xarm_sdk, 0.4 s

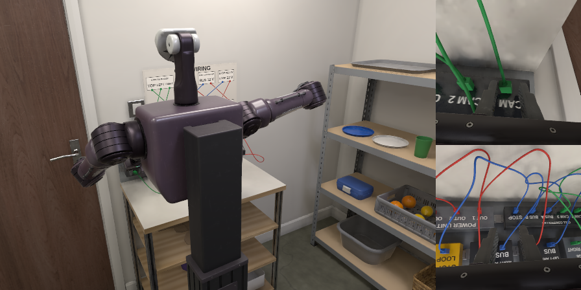R 486 -366 207, 75 14 -64, -18 98 1, 31. L 692 30 88, 64 -2 -77, 2 100 0, 31. Base. Camera -783 367 792, 81 -46 -36, -50 -87 -2
right.set_servo_cartesian([485.7, -365.7, 207.1, 179.5, 50.2, -169.8])
right.set_gripper_position(237)
left.set_servo_cartesian([692.4, 29.6, 87.7, -179.7, 40.0, 178.9])
left.set_gripper_position(237)
base.move(0.0, 0.0, 0.0)

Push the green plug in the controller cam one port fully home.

right.set_servo_cartesian([485.5, -365.6, 207.2, 179.5, 50.2, -169.8])
left.set_servo_cartesian([699.6, 29.6, 83.7, -179.7, 40.1, 178.9])
base.move(-0.1, 0.0, 0.0)
